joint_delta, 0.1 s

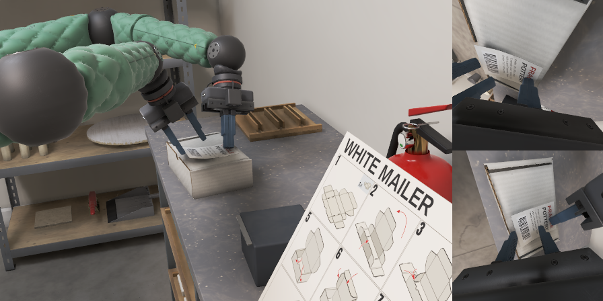R joints 107 40 -104 120 75 -72 -16, 730 -74 900, 41 9 -91, 90 13 42, 44. L joints 96 28 -96 90 -62 65 -23, 815 -62 881, -14 -50 -85, 96 14 -24, 0. Torso joints 497. Base. Camera 601 -1273 1331, 16 92 -36, 98 -19 -7

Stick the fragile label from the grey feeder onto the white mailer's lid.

R502504502509501497505500 L498499496499497499500500 B500500500
